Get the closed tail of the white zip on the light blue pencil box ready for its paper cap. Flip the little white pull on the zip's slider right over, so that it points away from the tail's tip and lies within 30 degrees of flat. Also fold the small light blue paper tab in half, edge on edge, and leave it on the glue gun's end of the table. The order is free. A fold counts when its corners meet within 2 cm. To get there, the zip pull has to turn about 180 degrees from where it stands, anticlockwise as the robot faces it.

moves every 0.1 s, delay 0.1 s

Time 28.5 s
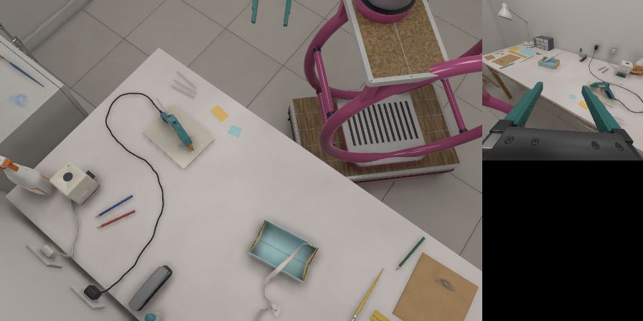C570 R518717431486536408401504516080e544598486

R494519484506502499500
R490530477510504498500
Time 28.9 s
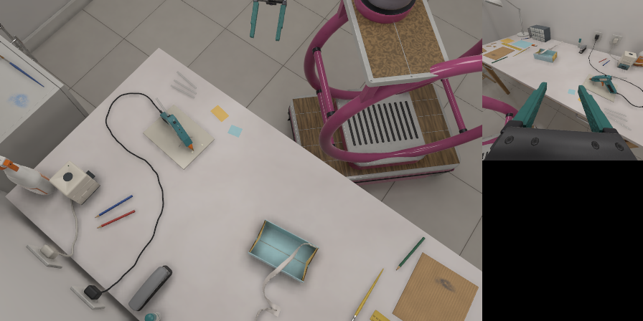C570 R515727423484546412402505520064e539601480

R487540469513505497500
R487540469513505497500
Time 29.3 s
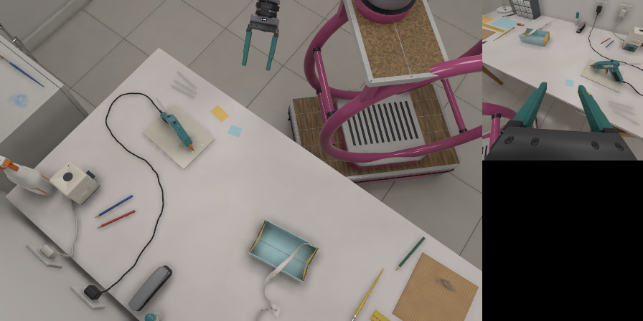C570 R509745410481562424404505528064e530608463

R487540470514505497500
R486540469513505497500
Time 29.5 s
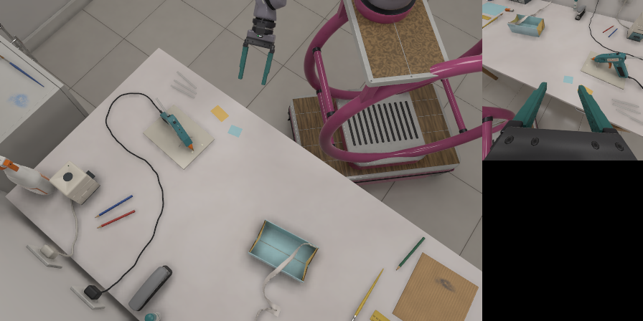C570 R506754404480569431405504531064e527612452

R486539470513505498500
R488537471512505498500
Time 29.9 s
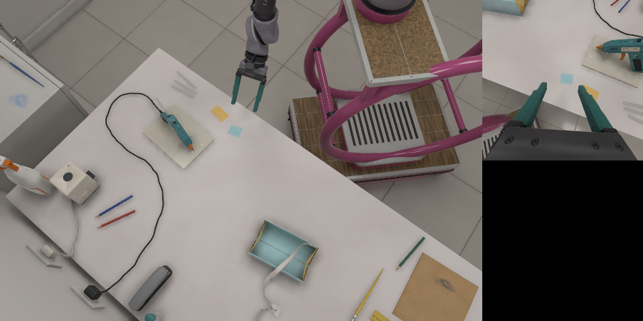C570 R500771391479581446408502538064e526622430

R496511492504502500500
R499503496502501500500
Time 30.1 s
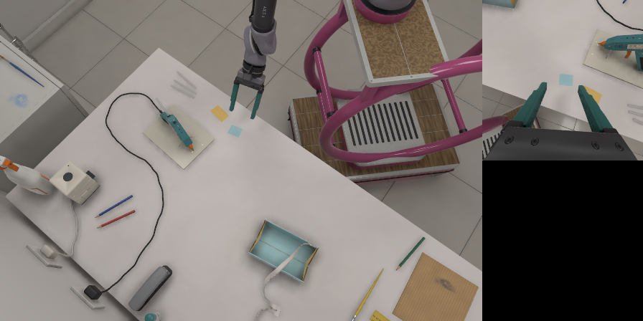C570 R498775388479584450408501540064e526625424

hold
hold
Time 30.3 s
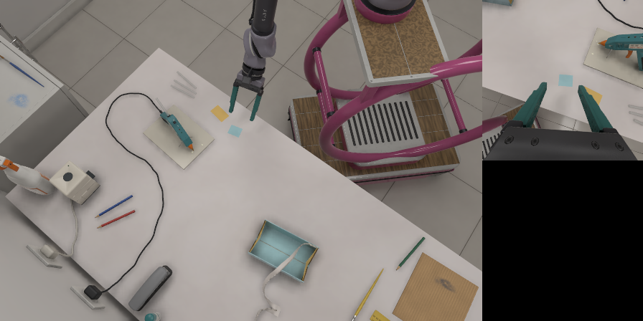C570 R498775388478584451409500540064e527626422

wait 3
R501498501
hold
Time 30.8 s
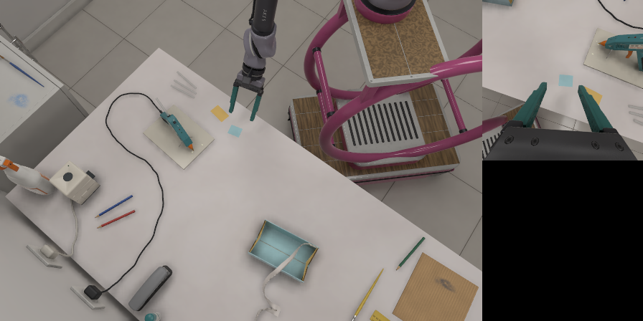C570 R498775388478584451409500540064e527626422

hold
R501500500500500500486
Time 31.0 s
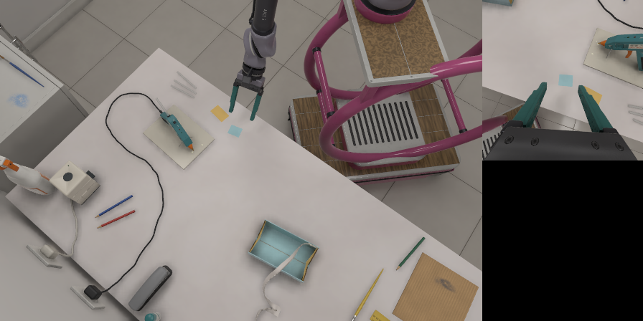C570 R498775388478584451409500540064e527626422

R499504498
R497509495
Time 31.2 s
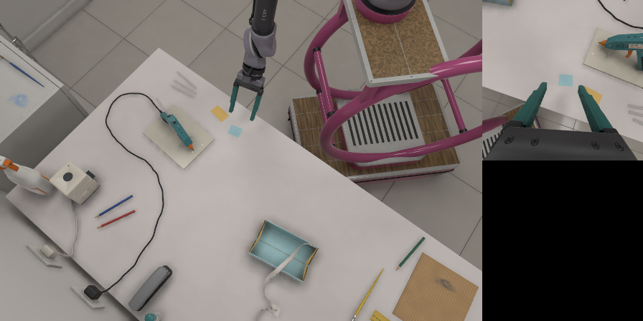C570 R498776388478584451409500540064e527626422

R493518491
R490524487e489525491
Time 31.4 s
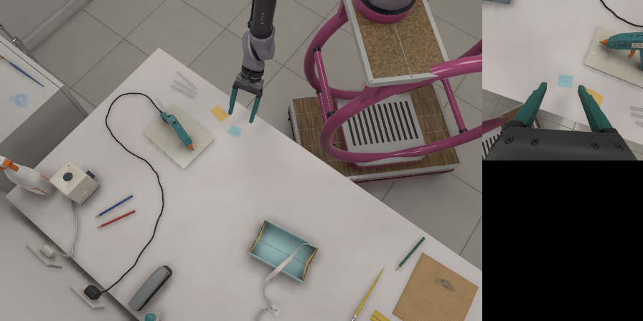C570 R497778387478584451409500540051e526628421

R490526487e490527491
R492523490e492524491
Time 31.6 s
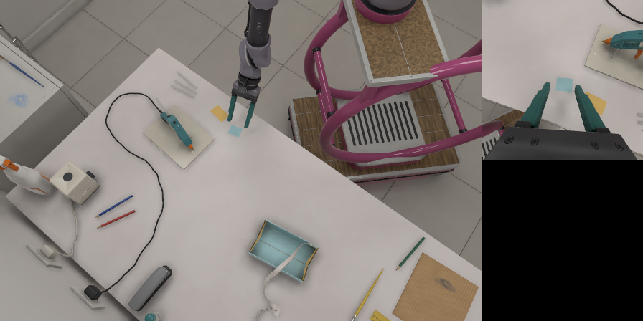C570 R495784383479584451409500540050e523633419

R496517493e495518492
R498511496e497512494
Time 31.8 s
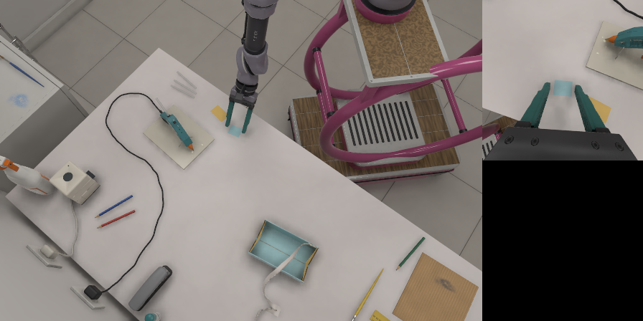C570 R493789381479584451409500540050e522639417

R499506498e499507496
R500504499e499505498
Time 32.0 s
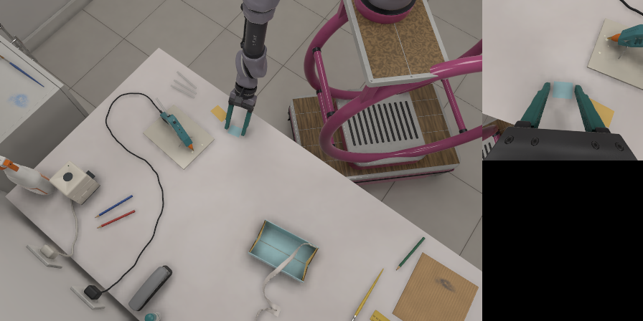C570 R492792381478584451409500540050e521641416

Re499502499
hold
hold
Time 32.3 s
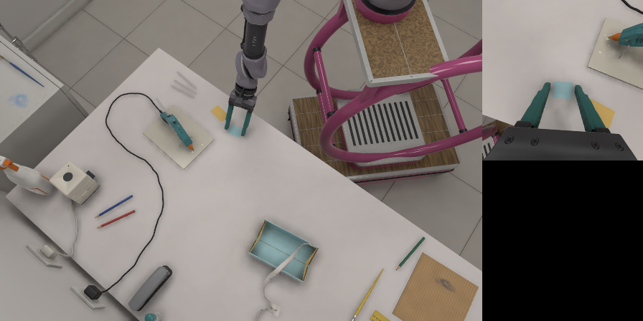C570 R492792381478584451409500540050e521642416

R500501499500500500488
R500501498500500500476
hold
R500500497500500500464
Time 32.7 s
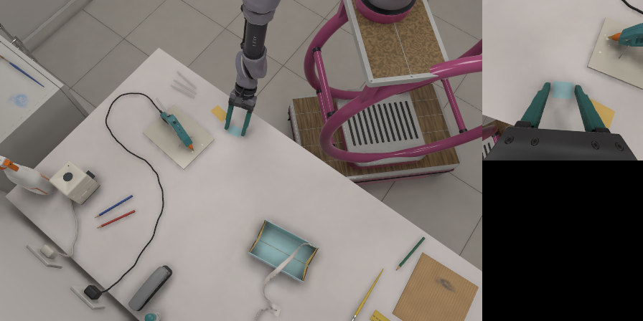C570 R492792381478584451409500541047e521642415

R500499497
hold
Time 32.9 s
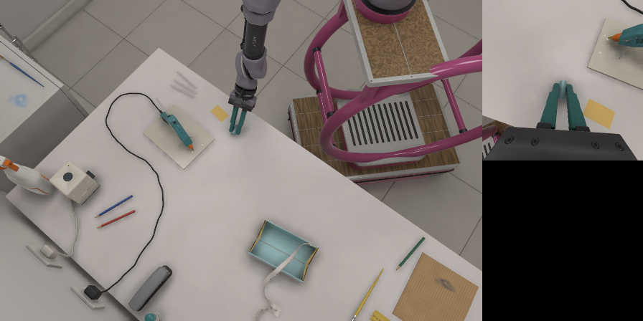C570 R492792380478584451409500541014e521642415

hold
R500499500500500500493
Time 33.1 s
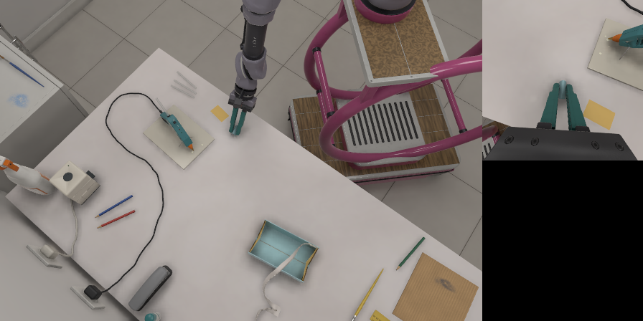C570 R492792380478584451409500540014e521642415

R500499500500500500493
R500499500500500500495
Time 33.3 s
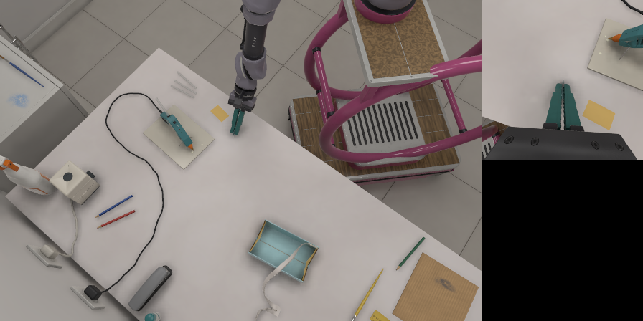C570 R492792380479585451409500540004e521642415

hold
R501499500
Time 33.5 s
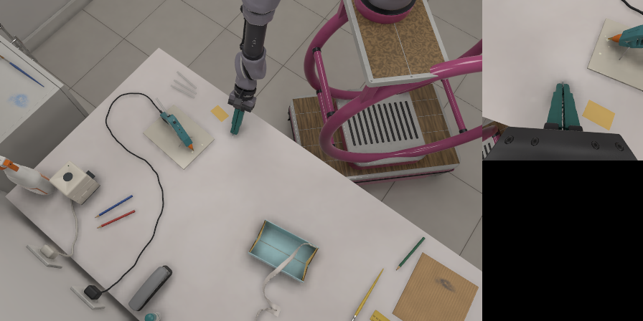C570 R492792380479585451409500540002e521642415

R501497500500500501500
R501496500501500503500
R501495500503500507500
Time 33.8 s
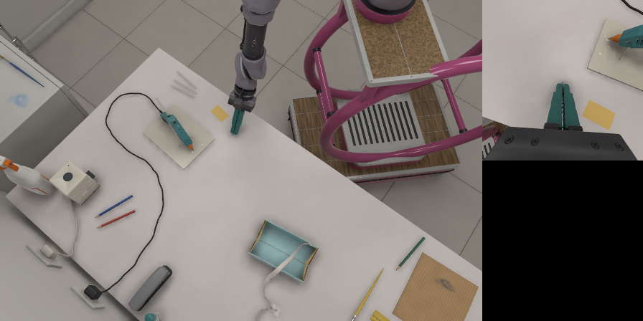C570 R492792380478584451409500540002e521642415

R501495499505500510500
R501495499506500514500
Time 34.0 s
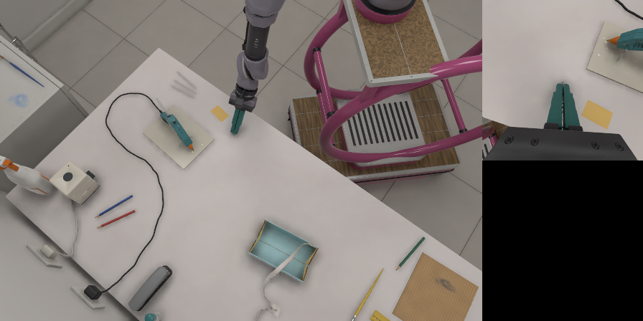C570 R492791380475584452409495540002e524641411

R501496500507500517500
R501497501508501519500
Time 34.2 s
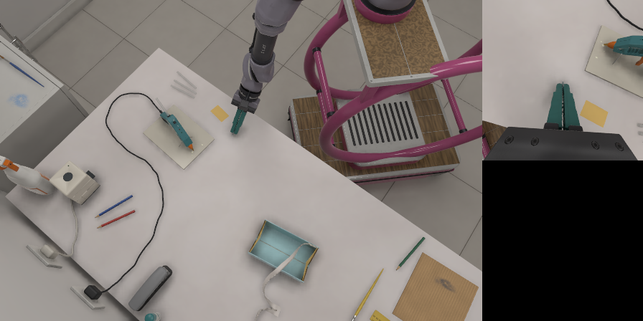C570 R492790380467583456409485540002e530641402

R500497500508501518500
R500497500507501516500
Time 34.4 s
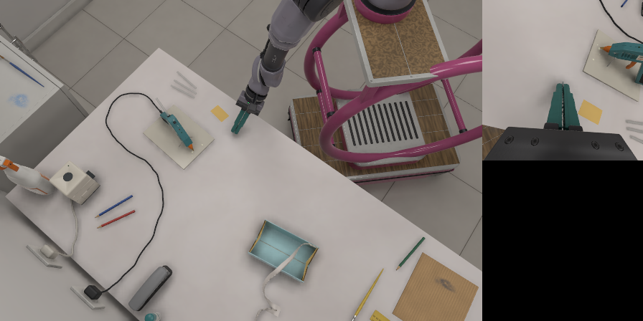C570 R492790380456581461412471539002e540644390

R500497501506500513500
R501499502505500511500e547526461
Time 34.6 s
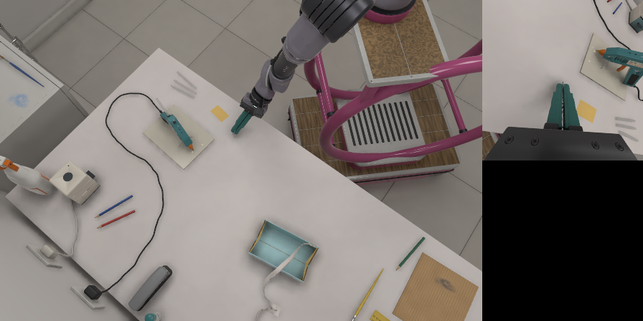C570 R492789380447577465417459537002e548648381

R502501503505501510500e574547448
R502499500505501511500e599567445
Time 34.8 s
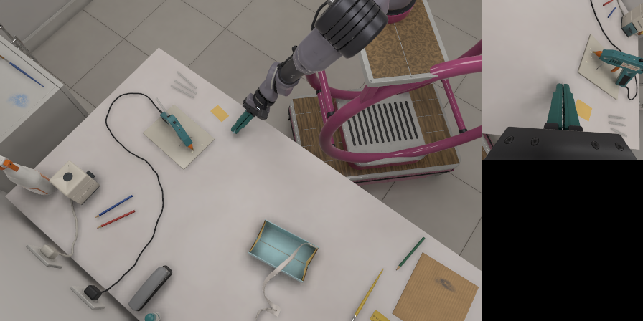C570 R492789380441574468420452535002e557653374

R500497500505500511500e609583457
R500495499504500511500e603589476
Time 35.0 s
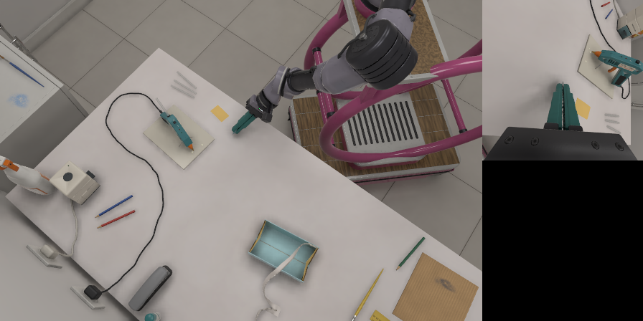C570 R492790380436571471424445533002e577666362

R500495499503500510500e585581493
R500496498502500507500e560563503
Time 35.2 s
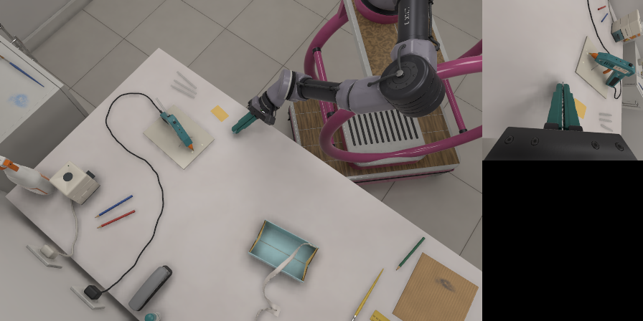C570 R492789380431567473428438531002e598684356

R500498500501500504500
hold
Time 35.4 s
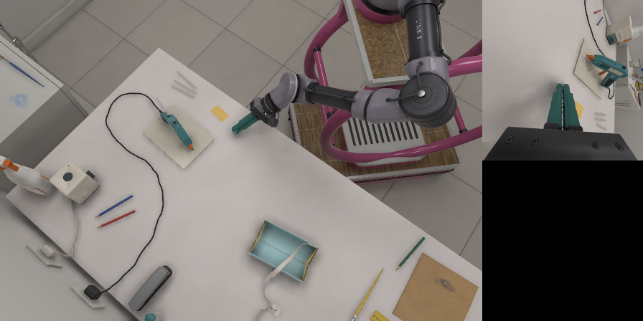C570 R492788380428564474431434530002e612698357

hold
hold
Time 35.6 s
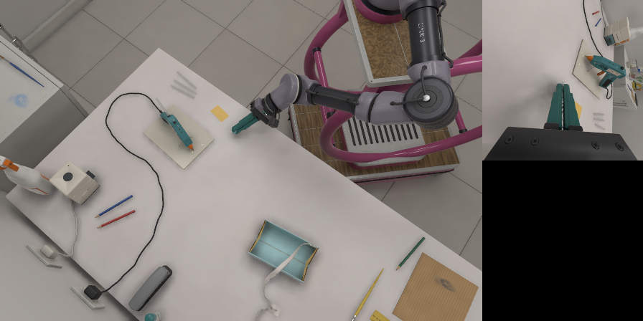C570 R492788380427563474432433530002e614700357

R501499500
R501499500500500500514
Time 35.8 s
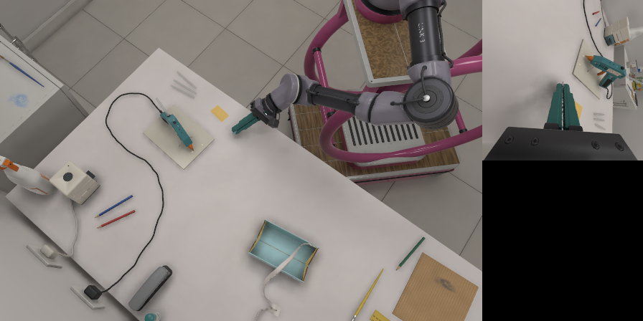C570 R492788380427563474432433530002e614701357

hold
R500499501
hold
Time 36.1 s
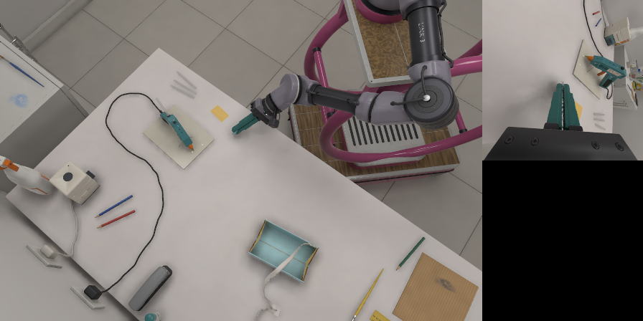C570 R492788380427563474432433530002e614700357

hold
hold
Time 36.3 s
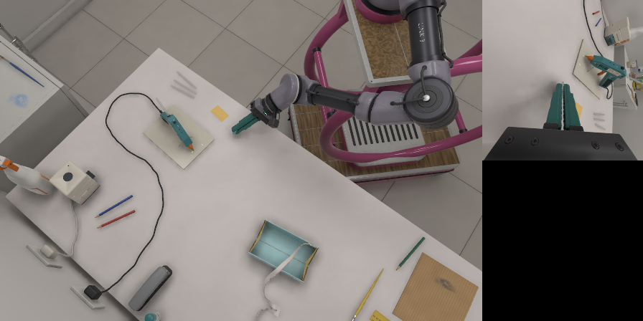C570 R492788380427563474432433530015e614700357

R502498501
R504496502
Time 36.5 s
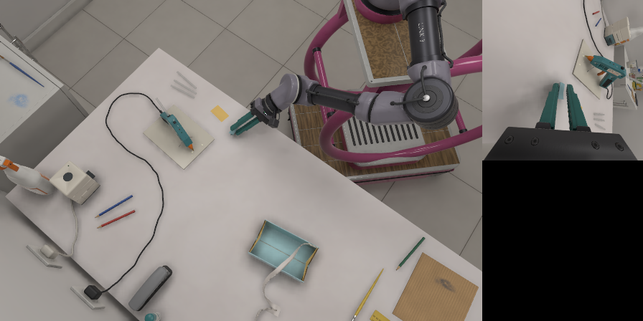C570 R492788380427563474432433530016e614700357

R508492503e509498500
R511487504e518501501
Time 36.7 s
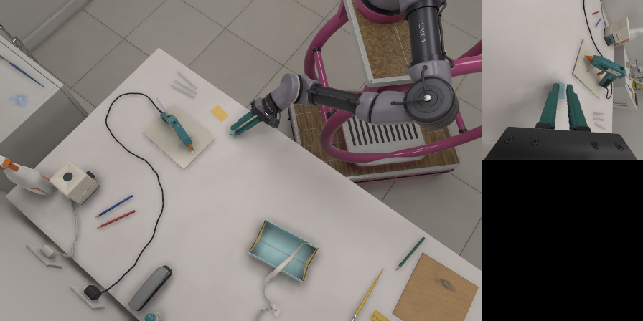C570 R493788380427563474432433530016e614700357

R513481503499500500518e521498502
R513477499499500499500e516484499
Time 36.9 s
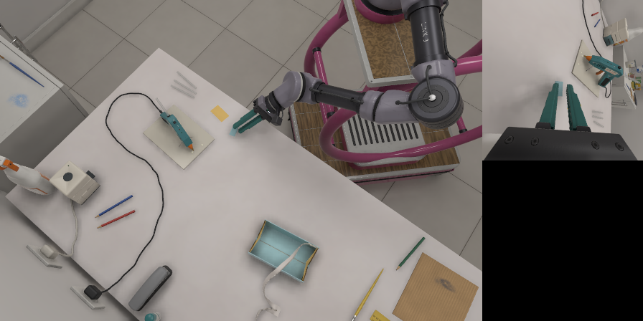C570 R495785381427563474432433530016e618700357

R513477489498500496500e507468497
R513482473496501493500e499454496
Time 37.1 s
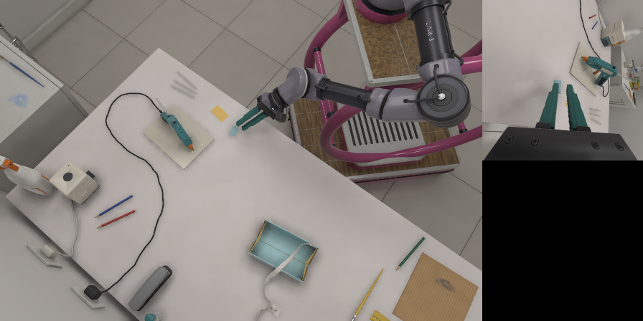C570 R498780381427563473432434530016e621697357

R513486461495501491500
R513489453494500489500
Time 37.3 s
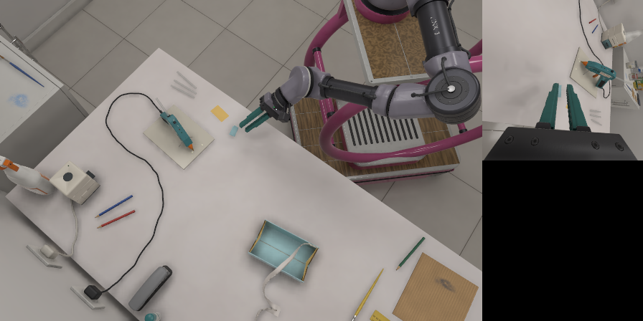C570 R501777375430566472429438533016e622688356

R514491450493500488500
R514492449493500488500
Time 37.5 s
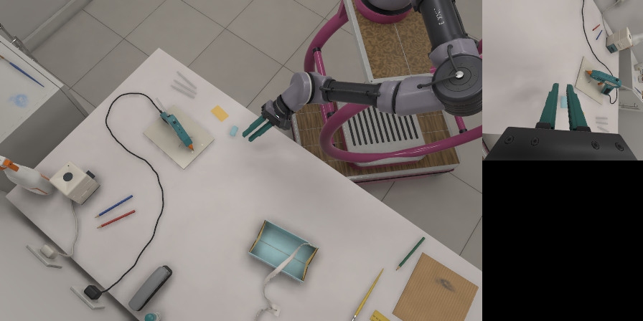C570 R503774365435570469424445535027e620675356

R514492449493500488500
R514491449492500488500
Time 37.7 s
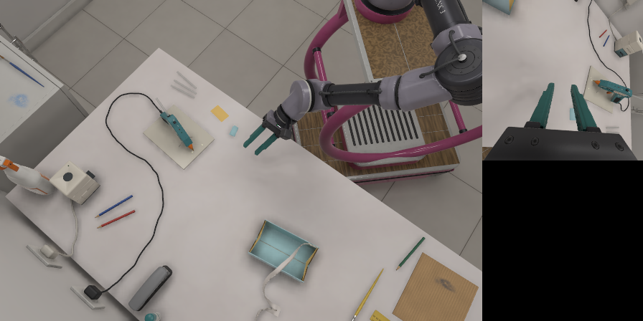C570 R506773354442573465420454538034e616664357

R514491449492500488500
R514491449493500488500
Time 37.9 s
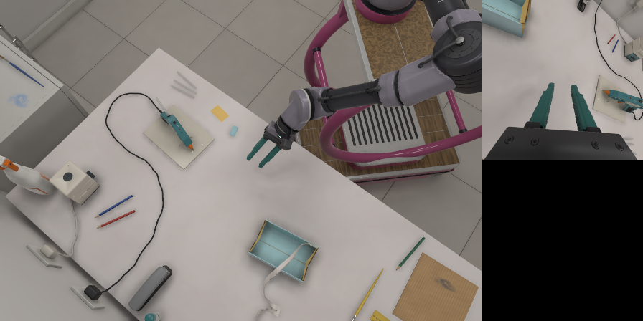C570 R509771343448576461416464541034e611654359

R514491449493500488500
R515491449493500487500
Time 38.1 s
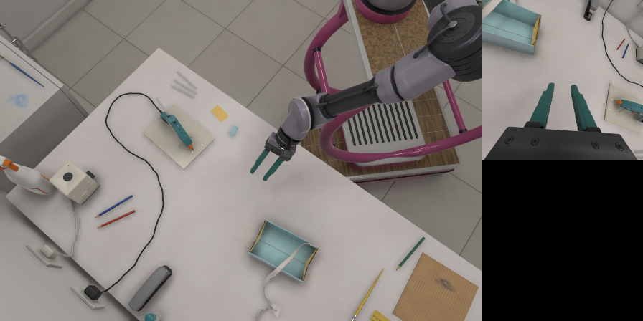C570 R512770331455578457413473542034e605647362

R514491449493499488500
R513492449493499489500
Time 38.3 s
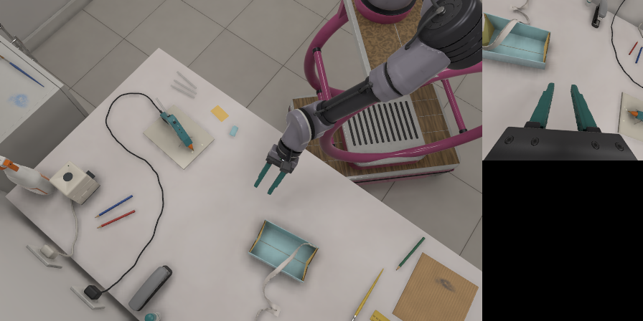C570 R515768320462580453412484544034e598641365

R513494449493499491506e475498505
R512497448494498495500
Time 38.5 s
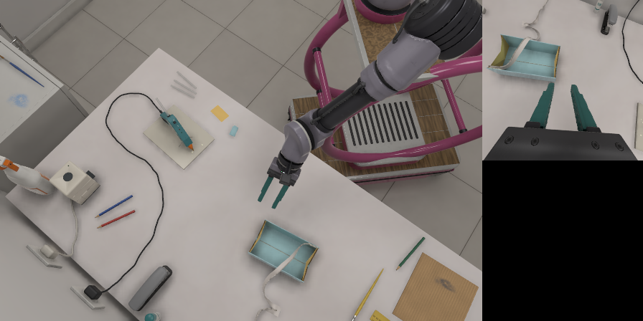C570 R518767309469580449410493544034e590638367

R512501448496498498500
R511503448496498500500
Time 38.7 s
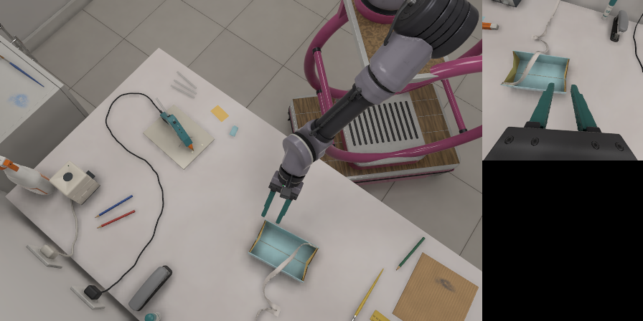C570 R520766297473579445410499543034e587639367

R510504448496497502500
R511504447496497502500
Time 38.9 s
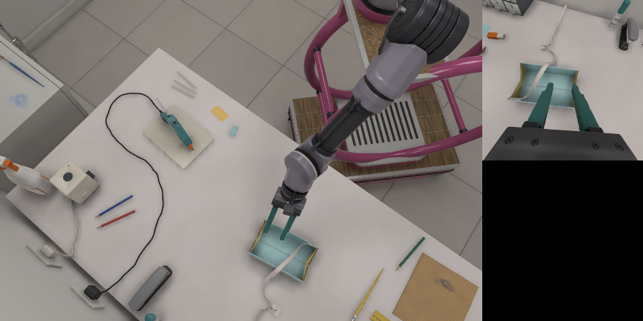C570 R522767286474578443409500542040e585643366

R509505450496497501500
R508507455496497501500
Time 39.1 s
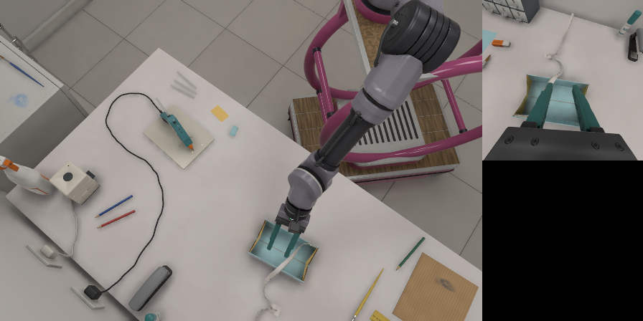C570 R524768274474576440408500540040e583649364

R506511461497498501500
R505516468498499501500
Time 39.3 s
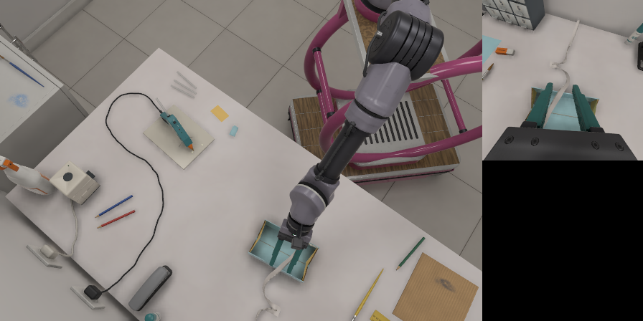C570 R526770264475574438407500538040e578655364

R501519474498499501500
R502520476498498501500
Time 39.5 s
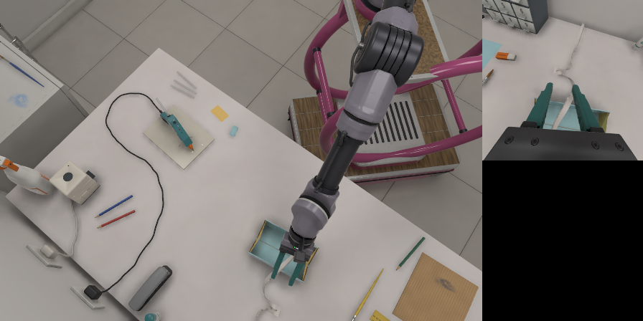C570 R527773257474573437407500537040e572662364

R500516480498498501500
R499511486
